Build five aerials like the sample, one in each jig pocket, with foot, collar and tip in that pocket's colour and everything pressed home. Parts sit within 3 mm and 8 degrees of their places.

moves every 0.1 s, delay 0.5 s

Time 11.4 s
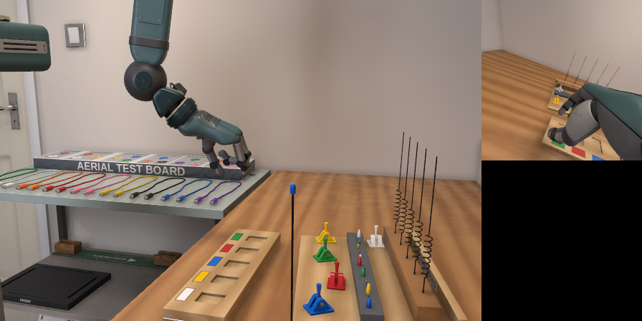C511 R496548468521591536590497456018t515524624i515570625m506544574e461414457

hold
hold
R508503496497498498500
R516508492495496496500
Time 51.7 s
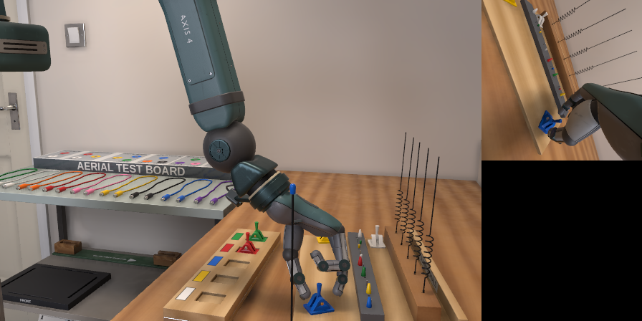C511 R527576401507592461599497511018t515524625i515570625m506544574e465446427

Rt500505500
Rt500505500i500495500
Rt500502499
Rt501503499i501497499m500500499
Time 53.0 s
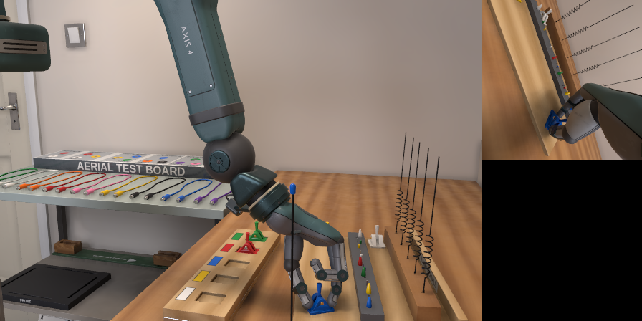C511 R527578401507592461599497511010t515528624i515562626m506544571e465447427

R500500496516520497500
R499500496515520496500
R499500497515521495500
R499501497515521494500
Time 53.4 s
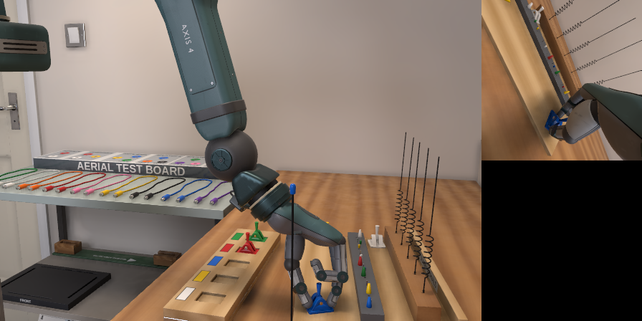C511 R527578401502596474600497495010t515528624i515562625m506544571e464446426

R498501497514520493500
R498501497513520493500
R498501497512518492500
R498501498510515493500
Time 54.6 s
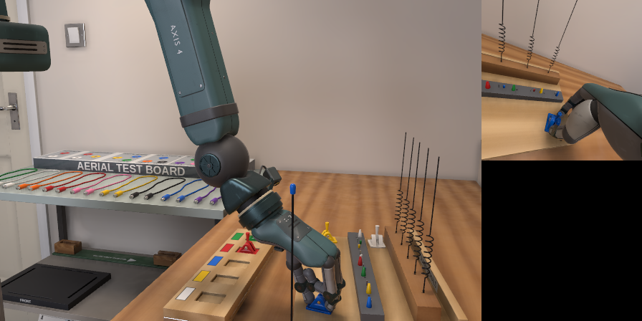C511 R527578400520596518573497432010t515528624i515562625m506544571e463447422

Rt500497500
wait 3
R500500500499499501500i499502500
R501495501494492504500
R502491501489485507500t500501500
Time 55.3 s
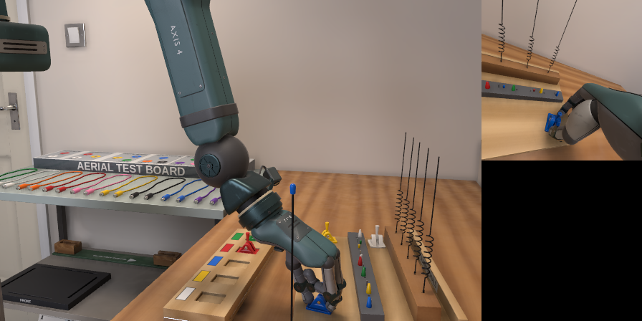C511 R527578400520596517573497432013t515526624i516564625m506544572e463447422

R503492502487482507500i500502500m500500501
R502496502488482506500
R501499502492489504500i500501500m500500502
hold
hold
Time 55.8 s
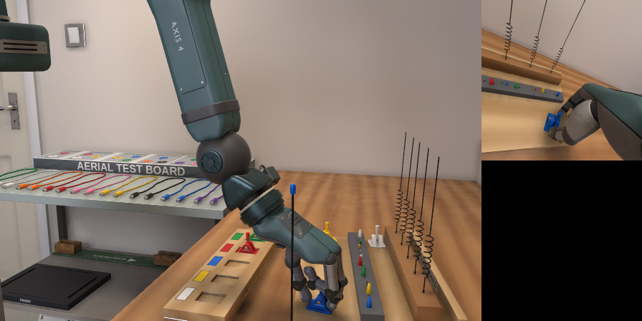C511 R527576400514598511581496441014t515525624i515565625m506544572e463445422

hold
R502500501500500500500t500506500i500495500
R503500502
R501500502i500495500
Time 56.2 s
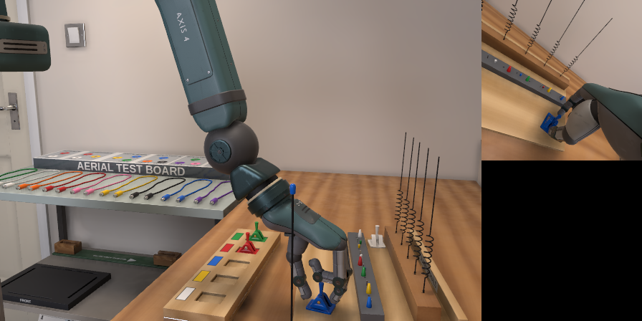C511 R527575401506600501590495456014t515526624i515567625m506544574e463444423

R500500501500500500500t500505500i500495500
Rt500504500i500495500
Rt500505500i500495500
Rt500505500i501494500
Rt500505500i501494500
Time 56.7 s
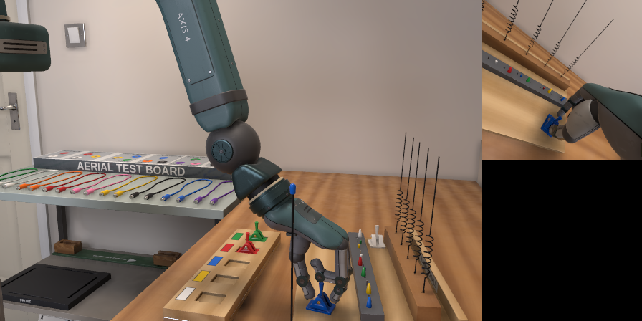C511 R528575401507600501590495456007t515531624i515563625m506544574e463444424

Rt500502499i500497499
Rt501505498i501495498m500500498
Rm500500497
Rt501507498i501493498m500500497
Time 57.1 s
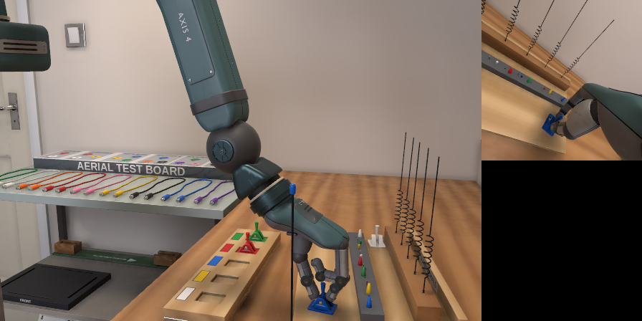C511 R528575401507600502590495456000t515536625i516557626m506544574e463444424

R500498500m500500497
R500495500m500500497
R500492500m500500497
R500490500
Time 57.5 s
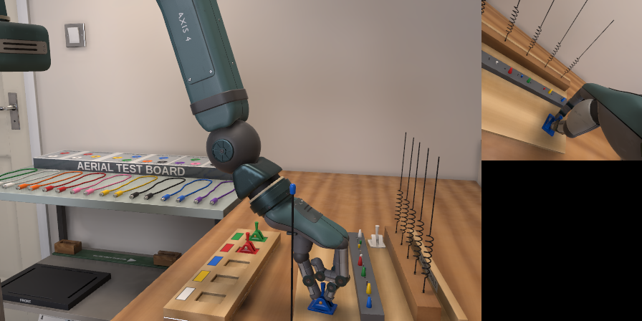C511 R528575401507600502590495456000t515537624i516555626m506544572e463444424

R500490500
R500492501
R500495500
R500498500
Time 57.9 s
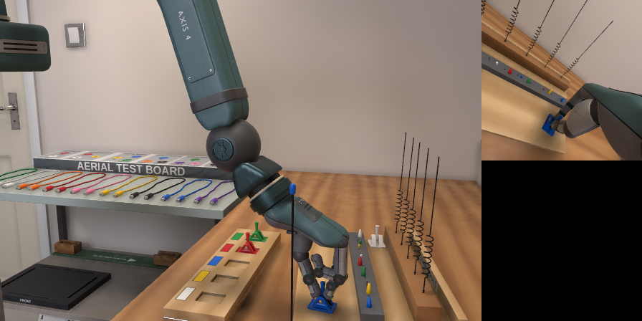C511 R528574401507600502590495456000t515538624i516555626m506544569e463442424

hold
hold
R492499508500499500500
R483498517
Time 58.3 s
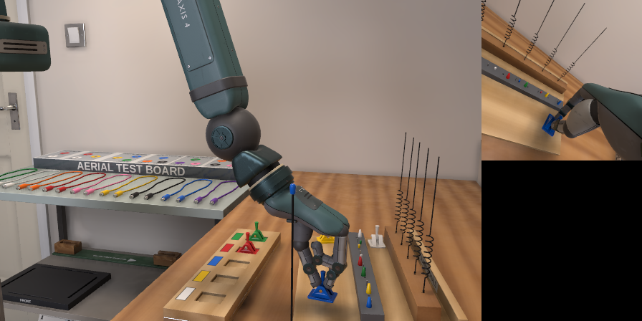C511 R528570401507600502590495456000t515538624i516555626m507544568e463439424

R475497526500498500500
R469496534500497499500
R466496537500496499500
R465496537501496500500
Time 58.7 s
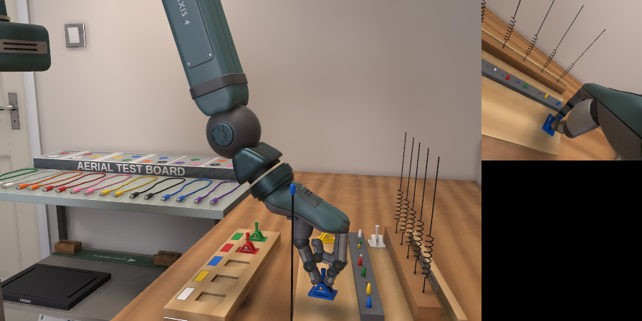C511 R526570402506600502590495457000t515538624i516555626m507544568e463438424

R466498537501496500500
R467502536501495500500
R474506529501496500500
R482508521501497500500
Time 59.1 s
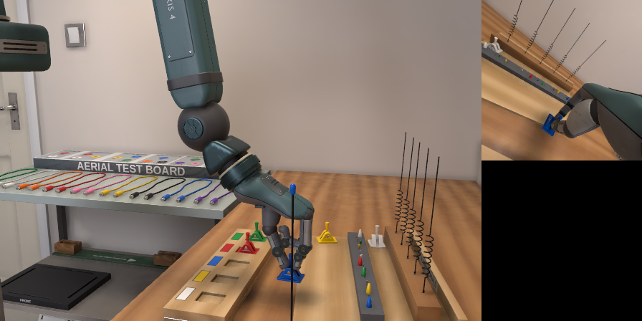C511 R513568416508600502592494461000t515538624i516555626m507544568e463432429

R491505511
hold
hold
hold
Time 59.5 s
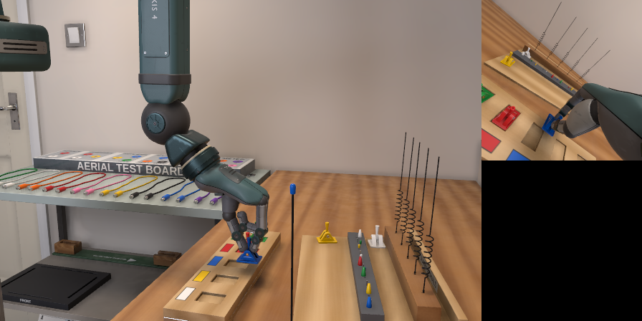C511 R500569430508600503594494467000t515538624i516555626m507544568e464430435

R500504501
R500508501500499500500
R500508500
R500506500
R500504500500500500500
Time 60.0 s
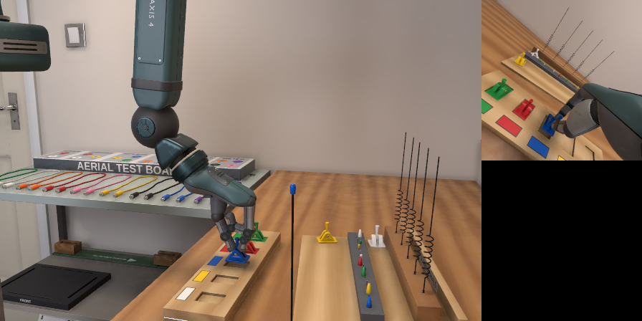C511 R497570433508600504595494468000t515538624i516555626m507544568e465431436

hold
hold
Rt500504499i500498499m500500499
Rt500501500i500501500m500500501
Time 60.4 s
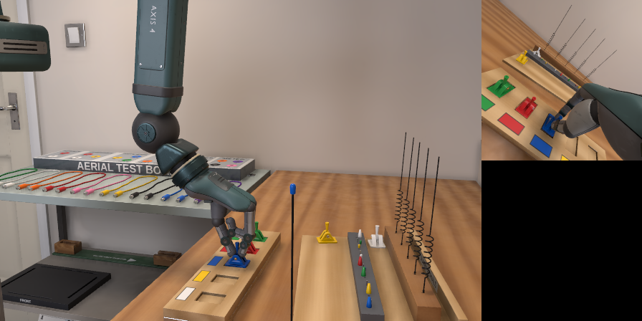C511 R497572433508600504595494469000t515537625i516554626m507544568e466434436

Rt500498500i500502500m500500501
Rt500496500i499504500m500500501
Rt500492500i499510500m500500501
Rt500492499i498512500m500499503
Ri499509500m500499504
Rt501500500i499502500
Rt500502500i500499500m500500502
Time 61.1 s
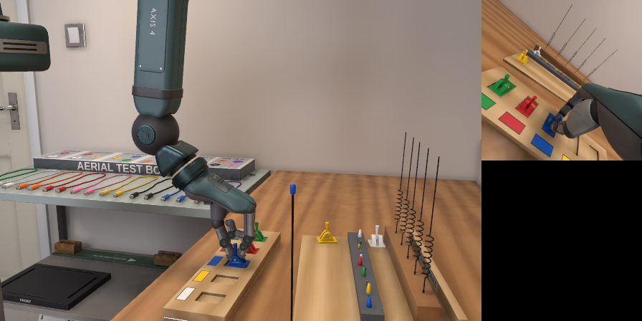C511 R497573433508600504595494469000t515535625i516554625m507544568e466434436

Rm500500502
R500495500
R499485500
R503480503500499500500
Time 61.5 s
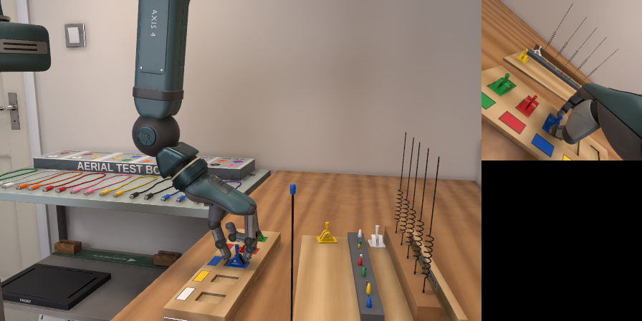C511 R497573433508600504595494469012t515527624i515565625m507543572e466435436

R511480509499497500500
R522486517499493500500
R534495526499490501500
R541500532498489501500
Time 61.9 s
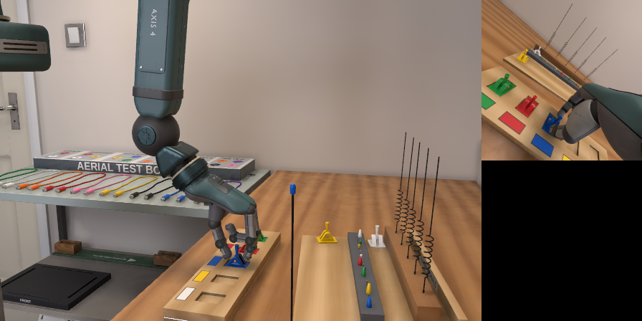C511 R497572433508600504595494469009t515529624i515564625m507543574e465432436

R542501534498489501500
R543500535498489500500
R543500535498490500500
R542501534498491500500
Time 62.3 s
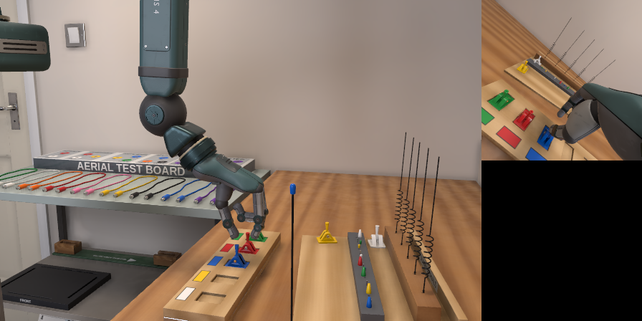C511 R504565438507600503597494476009t515529624i515564625m507543574e465426443

R541501534498491500500
R534504529498492500500
R524509520499495500500
R513509511499497500500
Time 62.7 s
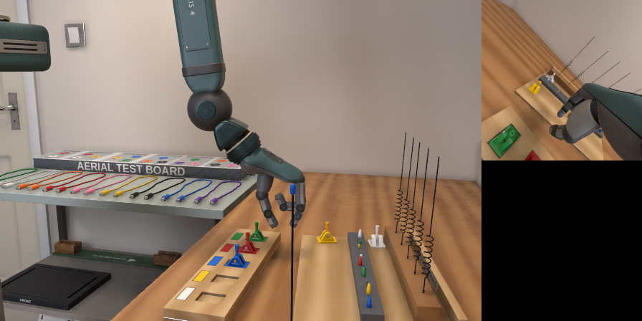C511 R525565454505600501600495494009t515530624i515564625m507543574e467430453

R505505505
R501501502500500499500
hold
R499500500
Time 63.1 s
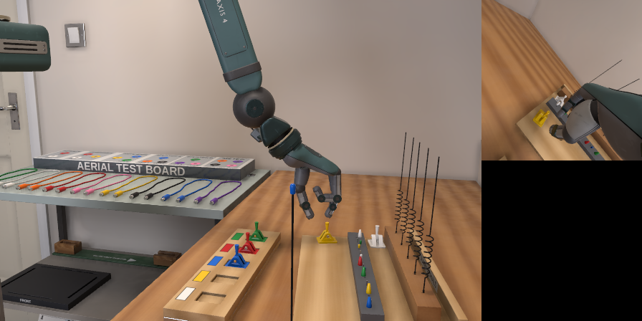C511 R539567465505600499600495505009t515530624i515564625m507543574e469437460

R500504500
R500510500
R500514500
R501515500
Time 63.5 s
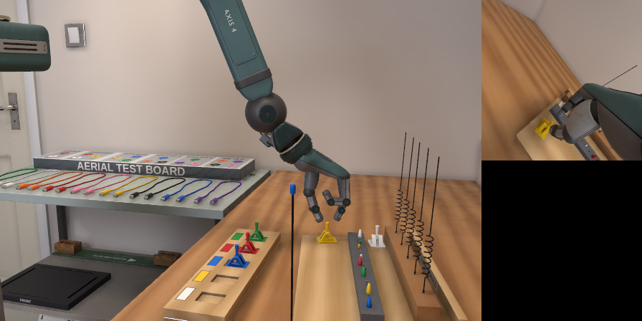C511 R541568467505600498600495507009t515530624i515564625m507543574e469439460

R501512500
hold
hold
hold
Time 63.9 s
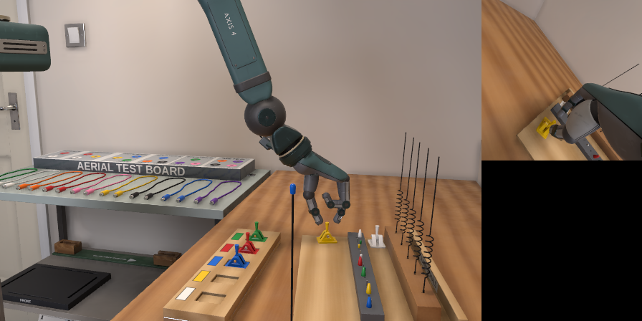C511 R541571467505600498600495507009t515530624i515564625m507543574e470443460

hold
Rt500504500i500496500
hold
Ri500496500
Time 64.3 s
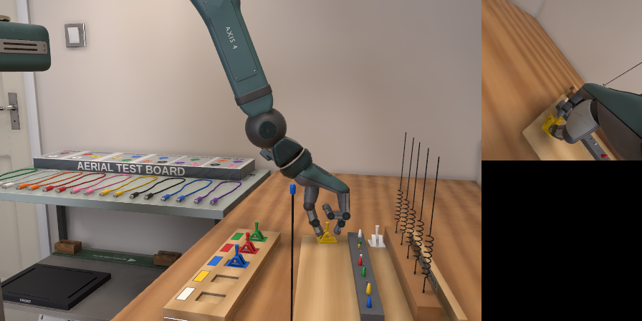C511 R541575467505600498600495507009t515530624i515564625m507543574e470446460

Rt500503500i500496500
Rt500503500i501496500
Rt500503500i501495500
Rt500504500i501495500
Rt500504500i500495500
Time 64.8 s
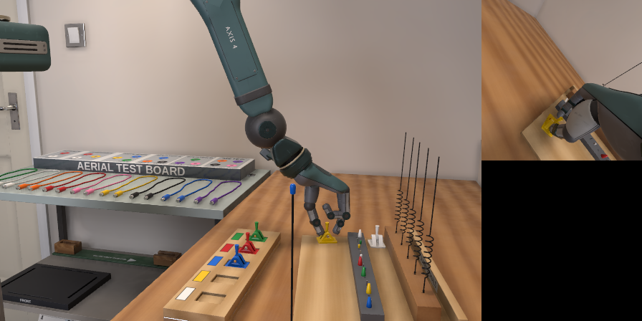C511 R541575467505600498600495507004t515533624i515561625m507543574e470446460

Rt500501500i500498500
Rt501504499i501495498m500500498
Rt500504498m500500497
Rt500506498i501493498m500500497
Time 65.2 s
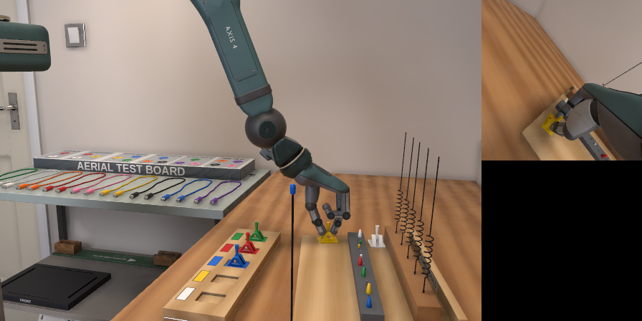C511 R541575467505600498600495507000t515536624i516557626m507543574e470446460

Rm500500497
Rm500500497
Rm500500497
hold
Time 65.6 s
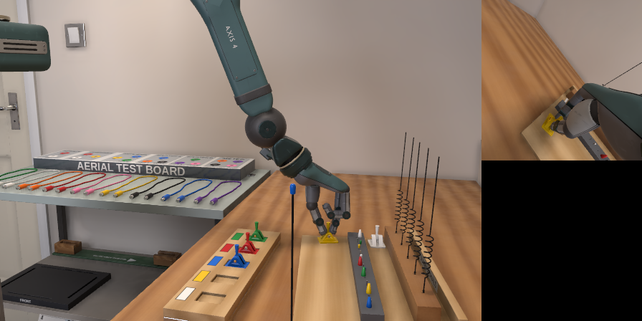C511 R541575467505600498600495507000t515537624i516555626m507543573e470446460

Rm500501498
hold
R499499500
R499497500
